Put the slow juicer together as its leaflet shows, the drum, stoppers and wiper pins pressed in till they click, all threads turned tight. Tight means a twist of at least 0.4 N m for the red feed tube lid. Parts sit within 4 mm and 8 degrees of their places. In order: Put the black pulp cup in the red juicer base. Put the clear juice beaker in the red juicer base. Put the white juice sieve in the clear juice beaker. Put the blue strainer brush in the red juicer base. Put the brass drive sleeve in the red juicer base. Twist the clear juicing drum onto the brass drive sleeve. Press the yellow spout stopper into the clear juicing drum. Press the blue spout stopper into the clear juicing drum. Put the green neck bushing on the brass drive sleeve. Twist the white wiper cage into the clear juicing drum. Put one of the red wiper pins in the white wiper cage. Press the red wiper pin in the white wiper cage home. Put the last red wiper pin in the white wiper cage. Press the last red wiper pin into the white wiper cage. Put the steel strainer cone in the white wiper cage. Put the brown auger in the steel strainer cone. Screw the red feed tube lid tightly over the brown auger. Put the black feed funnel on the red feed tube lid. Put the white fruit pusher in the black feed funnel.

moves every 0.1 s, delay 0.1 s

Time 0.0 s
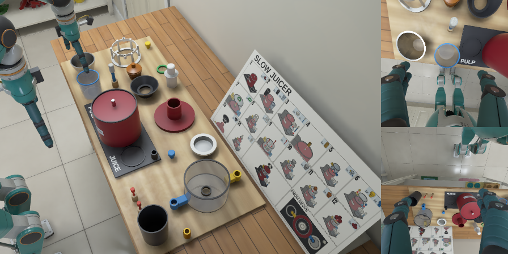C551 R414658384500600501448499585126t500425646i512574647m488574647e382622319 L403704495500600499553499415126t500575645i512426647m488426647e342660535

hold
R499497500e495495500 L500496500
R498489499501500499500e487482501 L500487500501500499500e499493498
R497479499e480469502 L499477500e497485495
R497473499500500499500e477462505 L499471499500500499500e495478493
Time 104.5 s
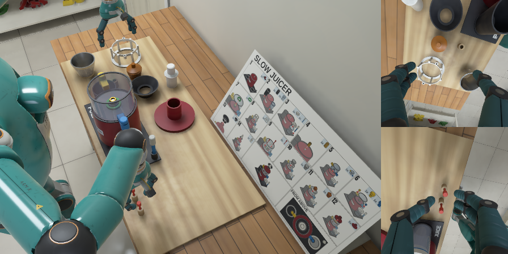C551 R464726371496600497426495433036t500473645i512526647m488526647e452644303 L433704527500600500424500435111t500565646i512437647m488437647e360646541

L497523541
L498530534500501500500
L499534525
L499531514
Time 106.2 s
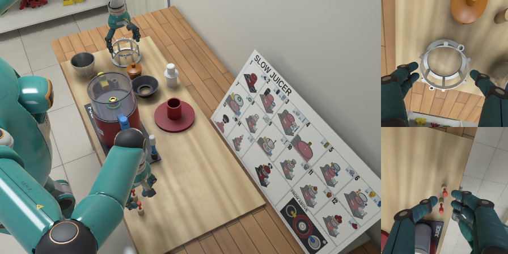C551 R464726371496600497426495433023t500480645i512520647m488519647e452644303 L432730546501600501423501436098t500559646i512443647m488443647e359657542

Ri500499500 Lt500498500i500505500m500505500
L500501500t500497500i500501500m500505500
Lt500499500i500501500m500501500
Lt500496501i500504501m500503501
Lt500495501i500505501m500504501
Lt500493500i500507500m500506500
Lt500494500i500506500
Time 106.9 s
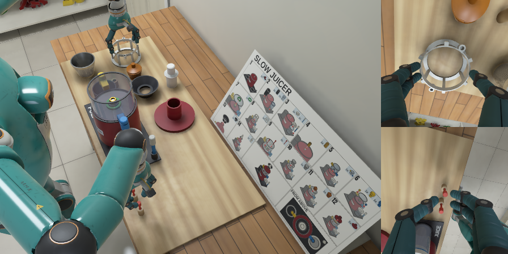C551 R464726371496600497426495433021t500480645i512519647m488518646e452644303 L432731546501600501423502436092t500557646i512448646m488448646e359657542

Lm500505500
L500500500t500493500i500506500m500506500
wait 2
Lt500493501i500506501m500505501
Lt500492501m500506501
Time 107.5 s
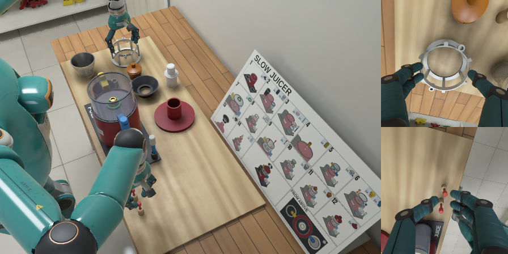C551 R464726371496600497426495433021t500480645i512519647m488518646e452644303 L432730546501600501423502436086t500554645i512451646m488451646e359657542

L500501500i500506500
Lt500491500i500506500m500507500
Lt500493500i500506500
Lt500492500i500507500m500507500
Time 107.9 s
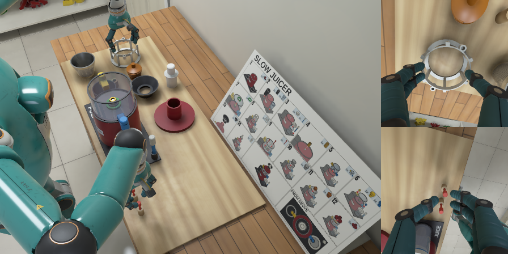C551 R464726371496600497426495433021t500480645i512519647m488518646e452644303 L432730546501600501423501436077t500549646i512454647m488454647e359657542

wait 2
L499501500
L499500500
L500499500
L500495500
L500485501
L500475501
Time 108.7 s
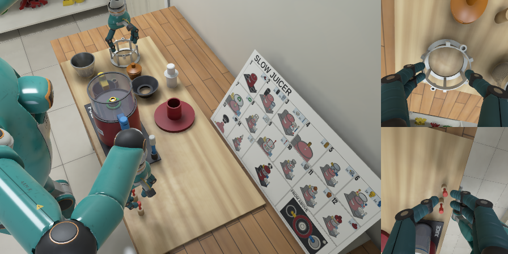C551 R464726371496600497426495433021t500480645i512519647m488518646e452643303 L432728546501600501423501436077t500549646i512455647m488454647e358656542

L500464500
L501455499
L501450498
L501451493500502501500
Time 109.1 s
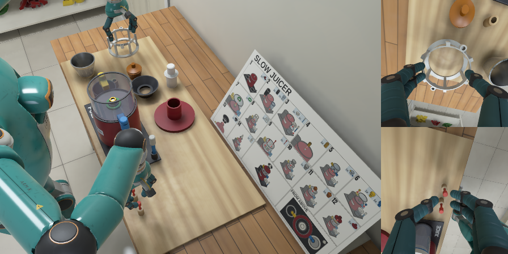C551 R464726371496600497426496433021t500480645i512519647m488518646e452643303 L432711546502600501423502436077t500549646i512455647m488454647e357648542

L501455483500507501500
L502461472500511500500
L502469463500513500500e506484496
L503475457500515501500
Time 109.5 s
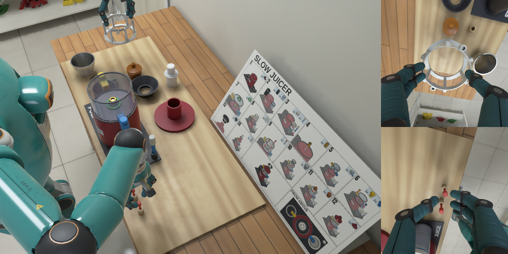C551 R464726371496600497426495433021t500480645i512519647m488518646e452643303 L433692537502600501416502446077t500549646i512455647m488454647e359641541

L503479454500517501500
L503482454499517500500
L503481453499517500500
L503481453500517501500
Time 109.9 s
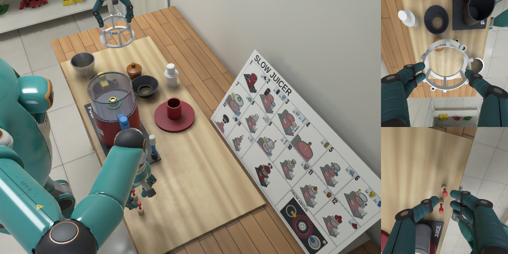C551 R464726371496600497426495433021t500480645i512519647m488518646e452644303 L434683516501600500405502469077t500549646i512455647m488454647e365637538

L503481453500517500500
L503482453499517500500
L503482453499517500500e524489485
L503482454500517500500e525487483
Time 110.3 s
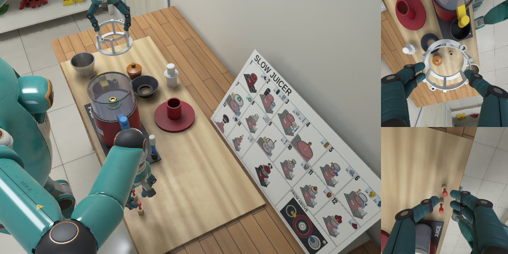C551 R464726371496600497426495433021t500480645i512519647m488518646e452643303 L436674493502600500400502498077t500549646i512455647m488454647e376633533

L503481453500518500500
L503482453500518501500
L503481453500517500500e523478475
L503482453499517500500e520476473
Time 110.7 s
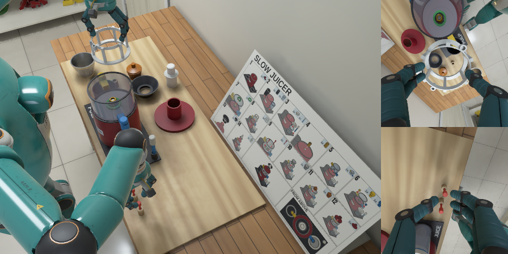C551 R464726371496600497426495433021t500480645i512519647m488518646e452644303 L438666472501600500403501525077t500549646i512455647m488454647e387626523

L503484453500517500500
L503490454500517500500
L502506460499515500500
L502520468499512500500
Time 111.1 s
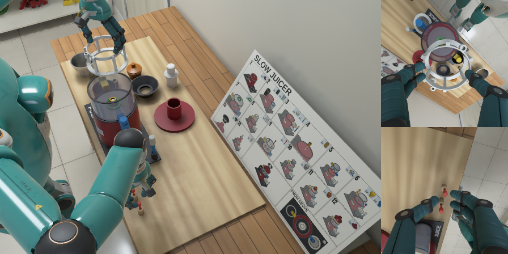C551 R464726371496600497426495433021t500480645i512519647m488518646e452644303 L439661454501600500411501546077t500549646i512455647m488454647e397622511

L501526482
L500523494500502500500
L500513500
L500504500
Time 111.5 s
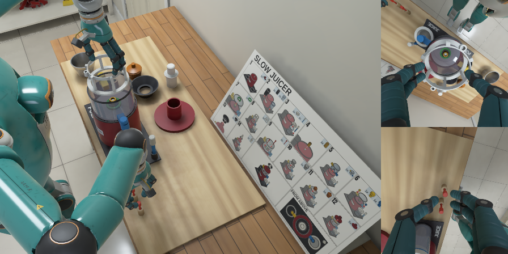C551 R464726371496600497426495433021t500480645i512519647m488518646e452643303 L439671447501600500416501554077t500549646i512455647m488454647e401627509

hold
hold
hold
L499503499500500499500
L498507497
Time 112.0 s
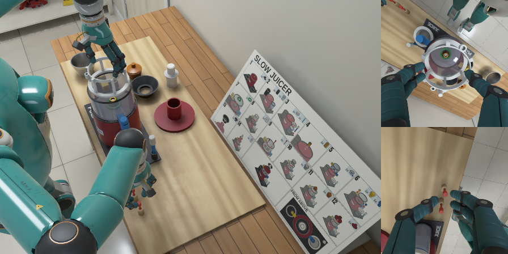C551 R464726371496600497426495433021t500480645i512519647m488518646e452643303 L439673447502600500416502554077t500549646i512455647m488454647e401628510

L499507497
L500506499
L500506500
L500507500
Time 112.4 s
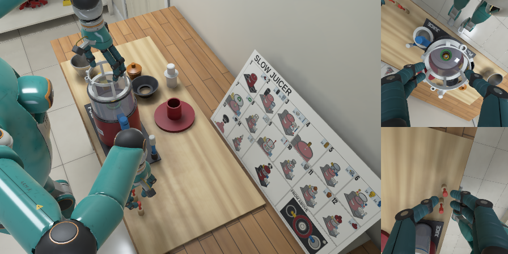C551 R464726371496600497426495433021t500480645i512519647m488518646e452643303 L439675446502600500416502554077t500549646i512455647m488454647e401629510

L500510500500501500500
L500513500e500503502
L500518500
L500522500
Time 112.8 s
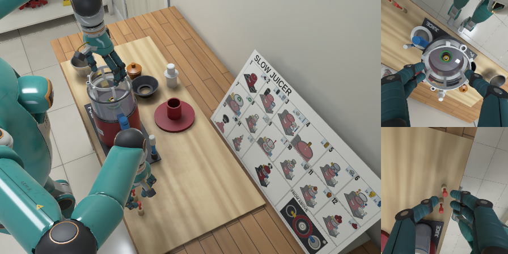C551 R464726371496600497426495433021t500480645i512519647m488518646e452644303 L439681447502600500416502554077t500549646i512455647m488454647e402631510

L500528500
L500530500
L500524500
L500515500
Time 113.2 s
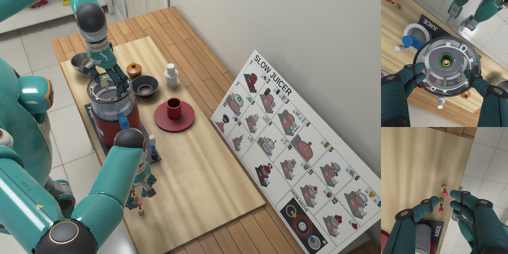C551 R464726371496600497426495433021t500480645i512519647m488518646e452644303 L439693446502600500416502554077t500549646i512455647m488454647e403638511

L500507500
L500502500
hold
hold
hold
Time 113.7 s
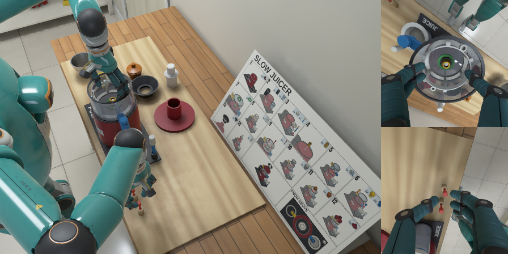C551 R464726371496600497426495433021t500480645i512519647m488518646e452644303 L439695447502600499416502554077t500549646i512455647m488455647e403639512

R500505500t500505500i500495500m500496500 Lt500493500i500505500
R500510500 Lt500496500i500502500m500502500
R501514500t500505500i500495500 Lt500499500i500497500m500498500
R501514500t500505500i500495500m500496500 Lt500501500i500496500m500496500
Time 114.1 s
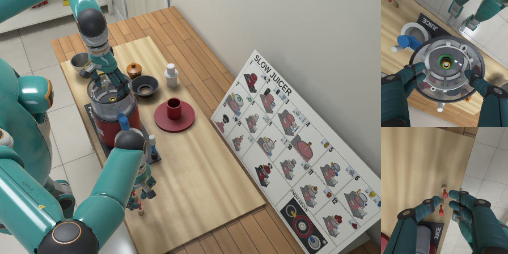C551 R464730371496600497426495433013t500485645i512515647m488515646e452646303 L439695447502600499416502554077t500549646i512455647m488454647e403639512

R500511500t500505500i500495500m500496500 Li500495500
R500506500t500505500i500495500 Lt500501499m500496499
R500503500t500505500i500495500m500496500 Li500494499m500496499
Rt500505500i500495500m500496500 L501498499t500502499m500496499
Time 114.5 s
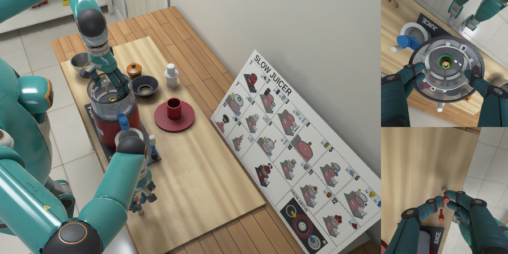C551 R464733371496600497426495433003t500490646i512510647m488511646e453647304 L439695447502600500416502554079t500549645i512454647m488453647e403639512

Rt500499500i500495500m500501500 L501489499i500494499m500495499
Rt500502499i500498499m500499500 L501477500t500501500i500494499
L499465504500497500500i500498500m500499500
R500500500t500504499m500498500 L495460509500493500500t500499501i500501501m500501501
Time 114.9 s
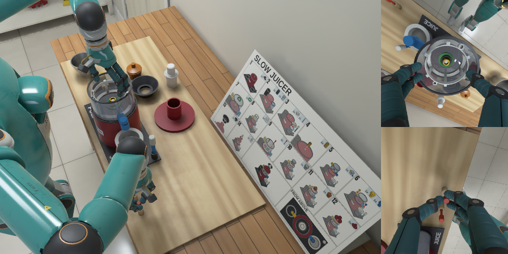C551 R464733371496600497426495433002t500491646i512508647m488511647e453647304 L439683448502600499414502551085t500551645i512448646m488449646e401634512

L490471516500489500500i500502501m500502501
L487488523500485500500i500502500
L486500526500483501500e479495520
R500498500 L486507526500482501500i500501500
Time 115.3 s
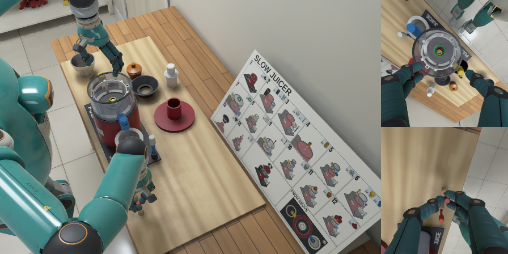C551 R464733371496600497426495433002t500491646i512509647m488511647e453647304 L433678456502600500406502534082t500550646i512450646m488450647e394629519

R500488500 L485511525500482500500
R499475501 L485514525500482500500
R497463505 L485514526500483500500
R494456511 L485513526500483501500
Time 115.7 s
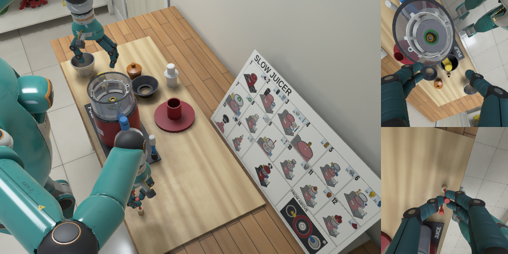C551 R463723372497600498426496433002t500491646i512509647m488511647e451643303 L427684467502600500400502507082t500550646i512451647m488451647e383631528

R489458521 L486513525500483501500
R484463530e516492519 L486514525500482500500
R482467536 L486514526500482500500
R480469538 L485513526500483500500
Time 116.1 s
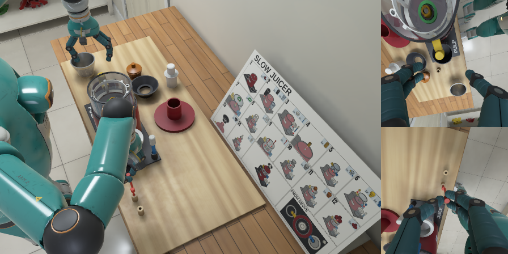C551 R456704386497600497426496433002t500491646i512509647m488511647e457639311 L419690480501600501403501476082t500550646i512451647m488451647e372634535

R480471539 L485513526500483500500e470501513
R480472539 L485513525500483500500e470500511
R480472539 L486513525499482500500
R480471539501500500500 L486513526499482500500
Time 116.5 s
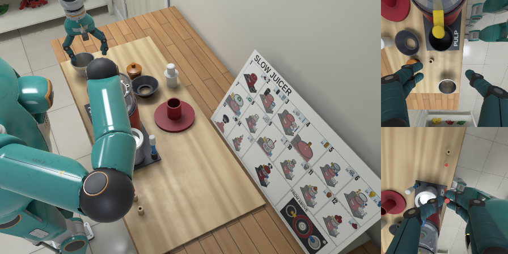C551 R448692401497600497425495433002t500491646i512509647m488511647e467637330 L413695490501600500411501454082t500550646i512451647m488451647e358635540

R480471539 L485514526500482500500
R480471539 L485514525500483500500
R480472539 L486513525500483500500
R480472539 L485513526500483500500
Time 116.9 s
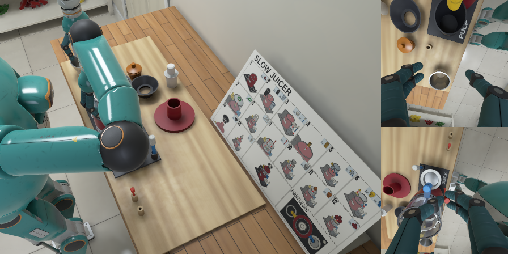C551 R439679418497600497425496434002t500491646i512509647m488511647e471630352 L407701501501600500427501432082t500550646i512451647m488451647e345637542

R480472539 L485514525500483500500
R479474539e491479545 L485514525500482501500
R479486538 L486515525500482500500
R482501535 L486517526500483500500
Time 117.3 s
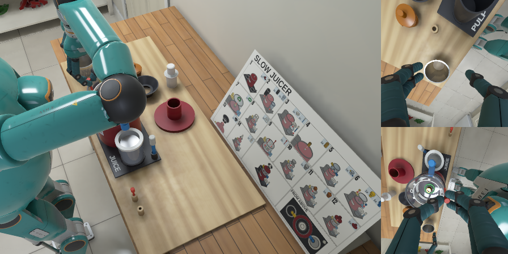C551 R429669435497600497425496434002t500491646i512509647m488511647e467623372 L400708512501600500448501415082t500550646i512451647m488451647e333637542

R489514523 L486523525500483500500
R496519510 L487526522500484500500
R499514502 L491525514500490500500
L495522507500495500500
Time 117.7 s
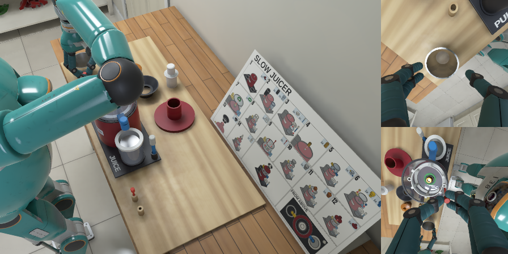C551 R426676442497600497425496434002t500491646i512509647m488511647e467625379 L394720522500600500469500405082t500550646i512451647m488451647e327638542

L498513503
L500504501
hold
hold
hold
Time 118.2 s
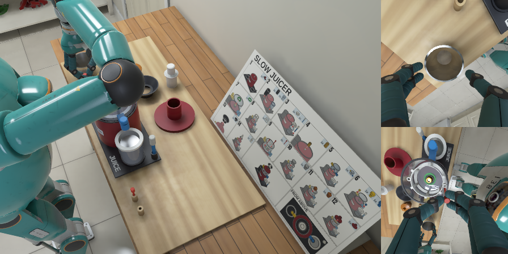C551 R426676441497600498425496434002t500491646i512509647m488511647e467625379 L394722522500600500469500405082t500550646i512451647m488451647e327640542

R501511500501500502500
R502520500501500504500
R502517500
R501508500 L500500500
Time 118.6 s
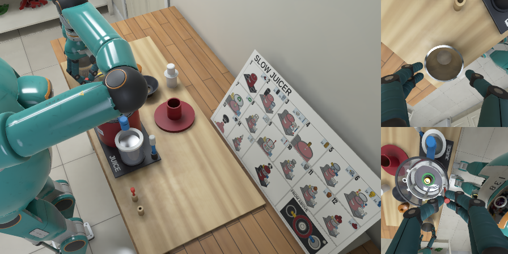C551 R427682441493600498426494433002t500491646i512509647m488511647e468630378 L394722522500600500469500405082t500550646i512451647m488451647e327640542

R499504500
R499504500
R500504500
R500503500
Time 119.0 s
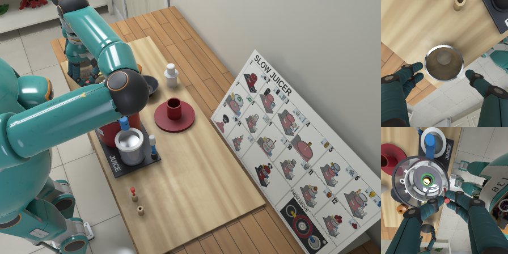C551 R426683441493600498426494433002t500491646i512509647m488511647e469631378 L394722522500600500469500405082t500550646i512451647m488451647e327640542

R500502500
hold
R500500500
hold
R500501500
R500505500
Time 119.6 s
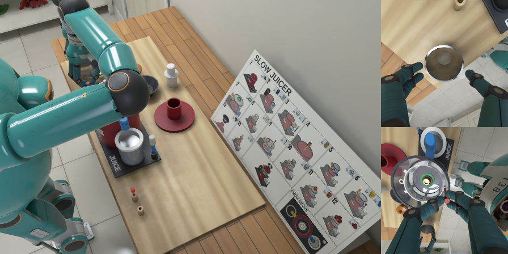C551 R426684441493600498426494433002t500491646i512509647m488511647e469631378 L394722522500600500469500405082t500550646i512451647m488451647e327640542

R500510500
R500512500
R500512500
R500508500
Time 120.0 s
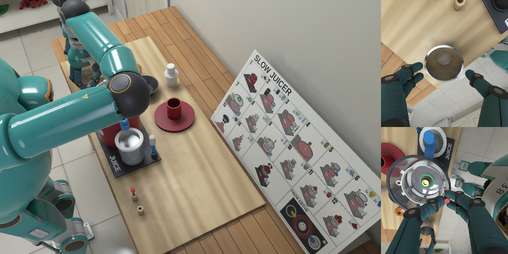C551 R426689441493600498426494433002t500491646i512509647m488511647e469634378 L394722522500600500469500405082t500550646i512451647m488451647e327640542

R500504500
hold
hold
hold
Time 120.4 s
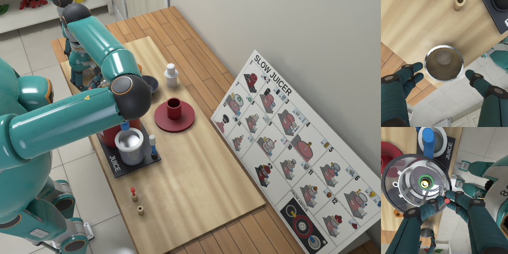C551 R426690441493600498426494433002t500491646i512509647m488511647e469634378 L394722522500600500469500405082t500550646i512451647m488451647e327640542

Rt500501499m500499499
Rt500497499i500502499m500501499
Rt500493500i500506500m500504500
Rt500492500i500507500m500505500
Ri500507500m500505500
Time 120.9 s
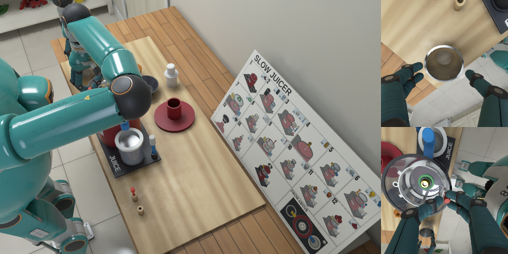C551 R426690441493600498426494433013t500485645i512514647m488515647e469634378 L394722522500600500469500405082t500550646i512451647m488451647e327640542

Ri500506500m500504500
Rm500503500
Ri500501500m500501500
Ri500499500m500499500
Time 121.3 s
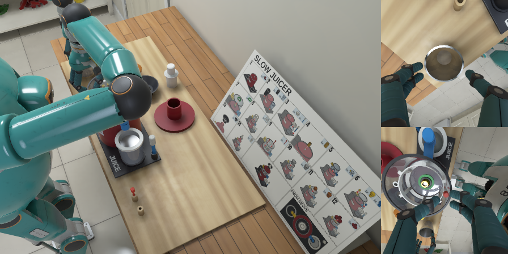C551 R426690441493600498426494433018t500483645i512518647m488518647e469634378 L394722522500600500469500405082t500550646i512451647m488451647e327640542

Ri500498500
hold
hold
R496500497501500498500
R492500493501500496500
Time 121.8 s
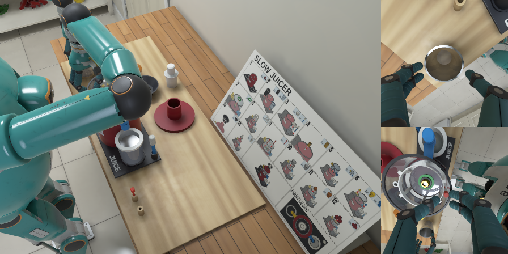C551 R426690441494600499426495433017t500483645i512517647m488516647e469634378 L394722522500600500469500405082t500550646i512451647m488451647e327640542

R491500492501500496500
R492501492501500496500
R495502495
R498504499
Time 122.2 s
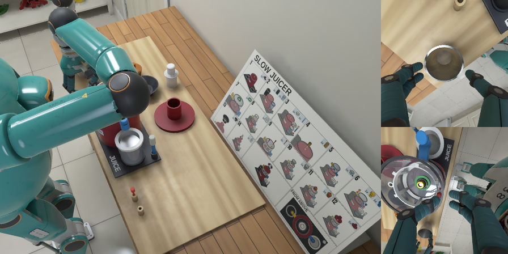C551 R423690438500600501425500433017t500483645i512516647m488516647e469632378 L394722522500600500469500405082t500550646i512451647m488451647e327640542

R500506501
R500507501
R500508500
R500509500
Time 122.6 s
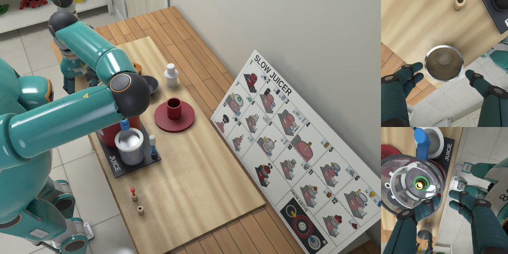C551 R423692438500600501425501433016t500483645i512516647m488516647e469633379 L394722522500600500469500405082t500550646i512451647m488451647e327640542

R499509499
R499508499
Rt500497502
R499507498
Rt500496503
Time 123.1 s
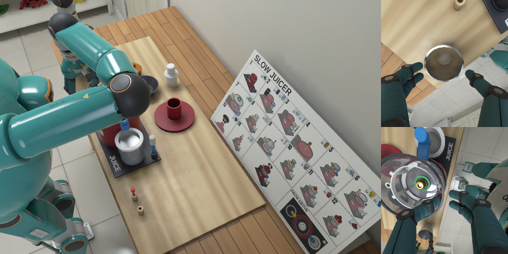C551 R423693439501600502425502433015t500484644i512516647m488516647e469634379 L394722522500600500469500405082t500550646i512451647m488451647e327640542

hold
Rt500496503
R499509498t500495503
R499510498t500495503
hold
Rt500494504
hold
Rt500493504
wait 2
R499499498t500492503
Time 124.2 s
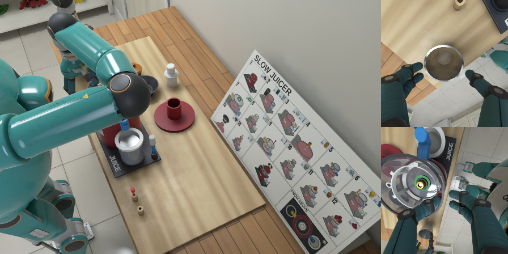C551 R423693439501600502425502433015t500484645i512516647m488516647e469633379 L394722522500600500469500405082t500550646i512451647m488451647e327640542

R500486496t500492504
R505471492t500494502
R509465484t500502499
R516482473499500501500t500505497
